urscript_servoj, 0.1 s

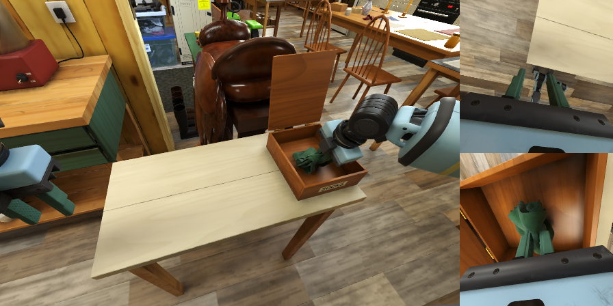R joints 107 57 -84 104 72 -73 -54, 568 -300 68, 31 6 -95, -93 -21 -31, 12. L joints 142 69 -95 135 -74 95 80, 359 286 204, 0 0 -100, 24 -97 0, 40. Torso joints 373. Base. Head -3 47. Camera 206 -4 494, 68 -4 -73, -5 -100 0
servoj([1.8724, 0.9982, -1.4639, 1.8143, 1.2530, -1.2671, -0.9465]) # right
rq_move(227) # right
servoj([2.4706, 1.2059, -1.6657, 2.3496, -1.2911, 1.6642, 1.3910]) # left
rq_move(162) # left
set_torso([0.373])
set_base([0.000, 0.000, 0.0000])
set_head([-0.0530, 0.8214])

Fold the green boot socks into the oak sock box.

servoj([1.8615, 0.9383, -1.4857, 1.7188, 1.3330, -1.3576, -1.0085]) # right
rq_move(239) # right
set_base([0.000, 0.000, -0.0001])
